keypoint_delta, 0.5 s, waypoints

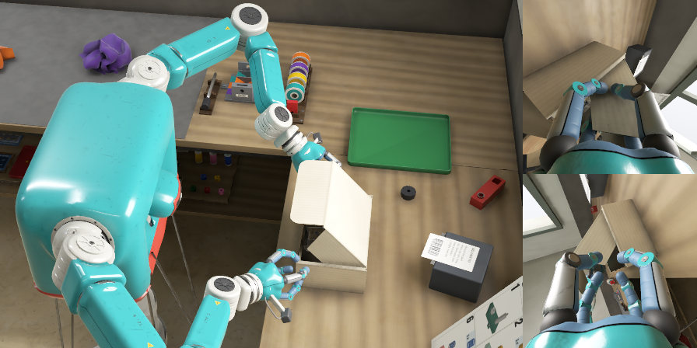R 59 1324 1081, 71 35 61, -69 53 50, 32, tips 0 -23 123, 23 0 123, 0 23 123, -23 0 123. L 162 1342 1349, 69 57 -44, 71 -41 57, 4, tips 0 11 122, 14 0 121, 0 -6 122, -6 0 123. Base. Camera 1454, -1 69 72, 100 1 0

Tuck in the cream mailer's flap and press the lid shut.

R513399557511524461509527472t500500500i500500500m500500500r500500500 L501501501495503496501499502t500491495i491504496m500515490r521502485 B500500500
